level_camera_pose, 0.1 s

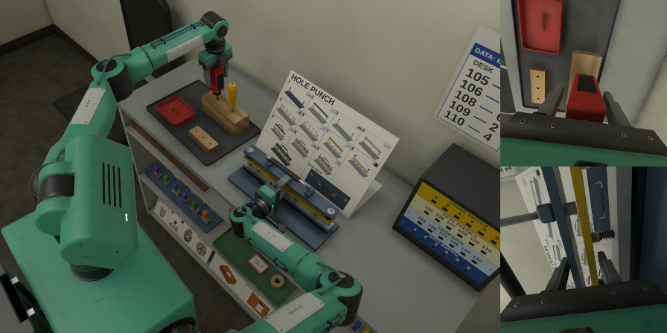R 159 1060 804, 68 1 73, 0 100 0, 48. L -85 977 1192, 1 100 0, 75 -1 66, 66. Base. Camera 1151, 3 78 63, 100 -3 0
R540765451568501573500600500048 L479744548501600500575499566066 B500500500

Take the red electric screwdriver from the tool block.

R540765451568501573499600500048 L479744548501600500575499566026
